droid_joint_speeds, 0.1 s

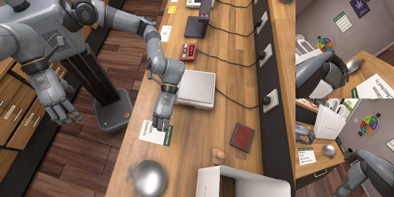R joints 99 36 -60 94 -112 97 -105, 497 89 296, 0 0 -100, 100 0 0, 96, tips 17 -13 122, 29 106 124, 6 107 125, -18 107 121. L joints 11 59 0 104 87 -50 -24, 620 336 130, 32 -27 -91, -75 52 -41, 4, tips 18 -39 120, 25 -57 122, 6 -61 123, -14 -65 121. Torso joints 745. Camera 799 300 706, -47 5 -88, 35 93 -13

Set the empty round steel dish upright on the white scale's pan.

[0.00, 0.00, 0.00, 0.01, 0.00, 0.00, 0.00, 0.00, 0.000, 0.000, 0.000, 0.000, 0.000, 0.000, 0.000, 0.000, 0.000, 0.000, 0.000, 0.000, 0.63, -0.57, -0.34, -0.94, 0.32, -0.05, -1.06, 0.81, 0.000, 0.000, 0.000, 0.000, 0.000, 0.000, 0.000, 0.000, 0.000, 0.000, 0.000, 0.000, 0.000]
